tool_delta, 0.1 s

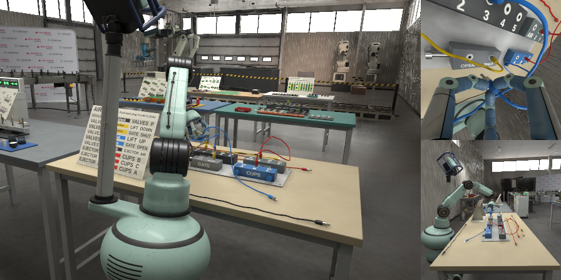R -31 363 1397, 48 78 -39, 61 -62 -49, 12, tips 0 -13 131, 13 6 132, -13 6 132. Base. Camera 510, 1 25 97, 100 -3 0

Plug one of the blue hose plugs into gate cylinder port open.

R500481526495499501488t500500500i491499494m509499494 B500500500
